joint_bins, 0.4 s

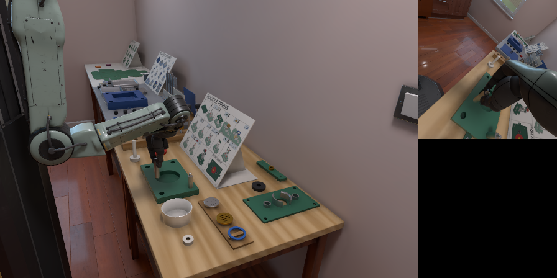R joints -23 -13 117 39 -105 -86, 264 214 893, 0 1 -100, -49 87 1, 4, tips 20 40 148, 22 72 150, 8 54 76, -13 52 67. Torso joints 765. Base. Camera 391 -726 1397, 6 91 -40, 100 -5 3

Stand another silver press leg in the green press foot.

154 127 112 125 126 95 0 128 128 128 128 128 128 128 128 128 128 128 128 128 128 128 128
